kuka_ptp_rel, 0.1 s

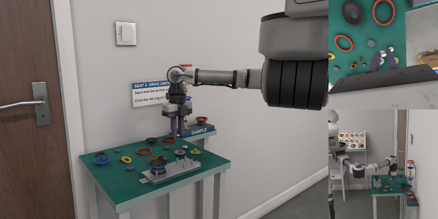R joints 77 84 -89 107 -96 93 -137, 685 -194 65, 0 -1 -100, -22 -97 1, 20. Torso joints 632. Base. Camera 121 467 354, 67 -70 -22, -73 -69 -2

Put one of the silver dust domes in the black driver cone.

PTP_REL {A1 -0.27, A2 -0.18, A3 0.04, A4 3.34, A5 0.12, A6 0.46, A7 3.58}
GRIP(18.1)
